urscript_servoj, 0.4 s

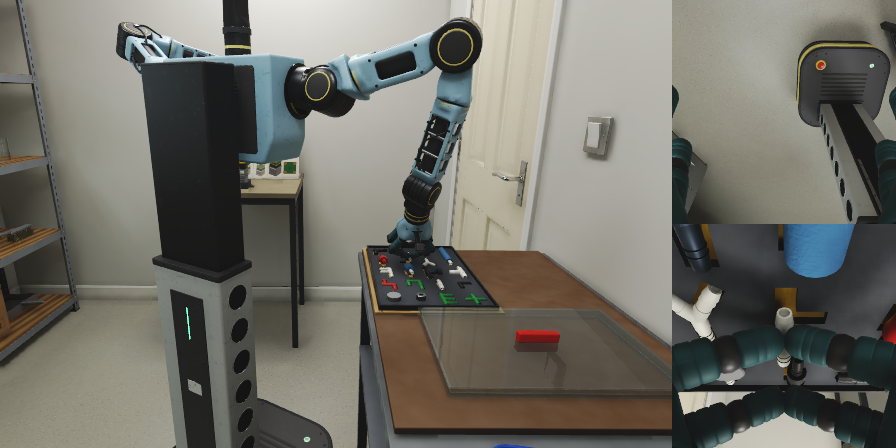R joints -12 115 -63 130 -67 -16 46, 243 -378 40, 40 24 -88, -51 86 0, 0, tips 19 -7 109, 19 8 110, -19 6 109, -19 -6 108. L joints -9 121 14 127 -63 75 -51, 368 299 294, 0 0 -100, 0 -100 0, 112, tips 19 66 131, 19 -66 131, -19 -66 131, -19 66 131. Torso joints 795. Base. Camera -752 -724 430, 83 47 -29, 50 -87 1
servoj([-0.2176, 1.9996, -1.1017, 2.2718, -1.1619, -0.2740, 0.7984]) # right
rq_move(255) # right
set_thumb([0.019, -0.007, 0.109]) # right
set_index([0.019, 0.008, 0.110]) # right
set_middle([-0.019, 0.006, 0.109]) # right
set_ring([-0.019, -0.006, 0.108]) # right
servoj([-0.1658, 2.1068, 0.2461, 2.2084, -1.1041, 1.3052, -0.8846]) # left
rq_move(0) # left
set_thumb([0.019, 0.066, 0.131]) # left
set_index([0.019, -0.066, 0.131]) # left
set_middle([-0.019, -0.066, 0.131]) # left
set_ring([-0.019, 0.066, 0.131]) # left
set_torso([0.795])
set_base([0.000, 0.000, 0.0000])

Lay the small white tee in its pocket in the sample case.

servoj([-0.1684, 1.9405, -1.1573, 2.2269, -1.2661, -0.2710, 0.8532]) # right
set_thumb([0.019, -0.004, 0.107]) # right
set_index([0.019, 0.003, 0.106]) # right
set_middle([-0.019, 0.003, 0.107]) # right
set_ring([-0.019, -0.004, 0.107]) # right
servoj([-0.1667, 2.1075, 0.2467, 2.2082, -1.1046, 1.3045, -0.8844]) # left
